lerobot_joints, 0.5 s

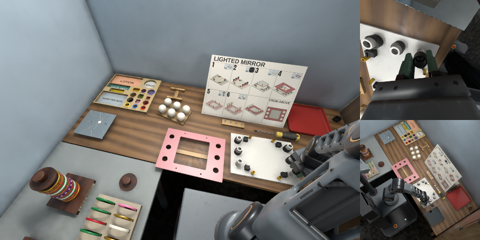R joints 38 15 134 -16 21 41, 330 -231 844, 9 -19 -98, -90 -43 0, 29. Torso joints 442. Base. Head 11 52. Camera 13 181 1463, 60 12 -79, 19 -98 0
{"j1.pos": 37.7, "j2.pos": 15.4, "j3.pos": 133.9, "j4.pos": -15.5, "j5.pos": 20.9, "j6.pos": 40.8, "grip.pos": 31, "t1.pos": 442.3, "forward.pos": 0.0, "left.pos": 0.0, "turn_left.pos": 0.0, "pan.pos": 11.2, "tilt.pos": 52.4}

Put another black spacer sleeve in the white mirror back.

{"j1.pos": 37.7, "j2.pos": 17.6, "j3.pos": 134.0, "j4.pos": -17.3, "j5.pos": 18.7, "j6.pos": 42.7, "grip.pos": 26, "t1.pos": 442.3, "forward.pos": 0.0, "left.pos": 0.0, "turn_left.pos": 0.0, "pan.pos": 11.3, "tilt.pos": 52.4}
